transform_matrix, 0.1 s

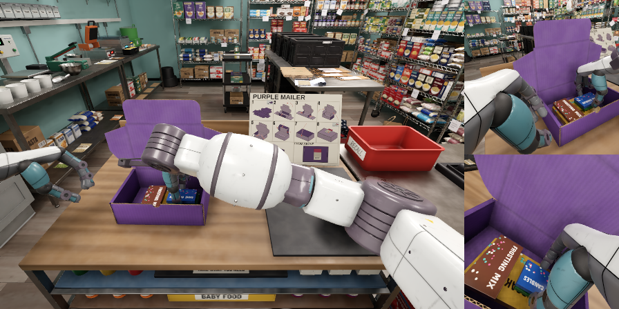R 758 156 55, 2 0 -100, 100 -1 2, 31, tips 22 21 153, 22 89 155, 9 55 80. L 669 383 141, 5 -52 -85, -97 19 -17, 25, tips 21 -35 153, 29 -81 154, 6 -81 155. Base. Head 0 31. Camera 226 0 513, 85 0 -52, 0 -100 0
right matrix: 0.011 1.000 0.015 0.758 1.000 -0.011 -0.001 0.156 0.000 0.015 -1.000 0.055; gripper: 0.031; thumb: 0.022 0.021 0.153; index: 0.022 0.089 0.155; middle: 0.009 0.055 0.080
left matrix: -0.251 -0.966 0.053 0.669 -0.835 0.189 -0.516 0.383 0.489 -0.174 -0.855 0.141; gripper: 0.025; thumb: 0.021 -0.035 0.153; index: 0.029 -0.081 0.154; middle: 0.006 -0.081 0.155
base: 0.000 0.000 0.000
head: 0.000 0.548

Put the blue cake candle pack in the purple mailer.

right matrix: 0.011 1.000 0.015 0.758 1.000 -0.011 -0.001 0.156 0.000 0.015 -1.000 0.054; thumb: 0.022 0.020 0.153; index: 0.022 0.089 0.154
left thumb: 0.021 -0.036 0.153
